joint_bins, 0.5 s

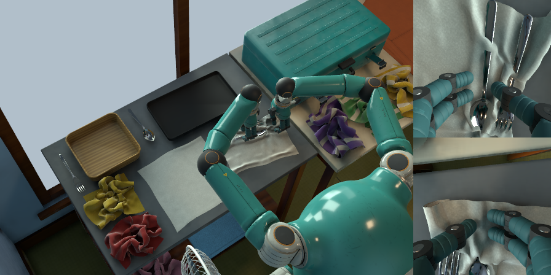R joints 105 56 -70 94 89 -89 -118, 544 -133 797, -2 1 -100, -100 1 2, 12, tips 0 -15 145, 12 14 146, -12 14 146. L joints 116 34 -73 74 -90 92 54, 567 3 826, -2 1 -100, 98 -19 -2, 19, tips 0 19 145, 12 -18 147, -12 -17 147. Torso joints 352. Base. Camera -211 707 2466, 43 -29 -85, -53 -85 2

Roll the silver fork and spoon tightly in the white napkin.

128 128 128 128 128 128 128 34 128 128 128 128 128 128 128 128 128 122 122 124 124 123 121 128 41 128 128 128 128 128 128 128 128 128 128 128 128 128
